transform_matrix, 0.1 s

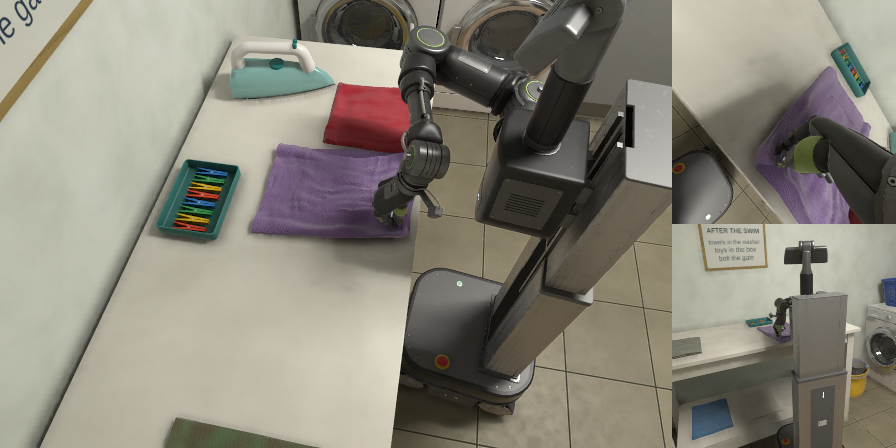R 276 91 656, -31 -19 -93, 91 23 -34, 0, tips 16 49 111, 26 64 113, 3 56 114, -13 48 55, -26 46 51. Camera 191 685 1560, 20 -51 -84, -95 -32 -3
matrix: -0.277 0.911 -0.306 0.276 0.956 0.228 -0.186 0.091 -0.100 -0.344 -0.934 0.656; gripper: 0.000; thumb: 0.016 0.049 0.111; index: 0.026 0.064 0.113; middle: 0.003 0.056 0.114; ring: -0.013 0.048 0.055; little: -0.026 0.046 0.051

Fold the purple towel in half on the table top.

matrix: -0.271 0.912 -0.308 0.268 0.958 0.222 -0.184 0.097 -0.100 -0.345 -0.933 0.655; thumb: 0.021 0.074 0.098; index: 0.025 0.055 0.111; middle: 0.006 0.044 0.107
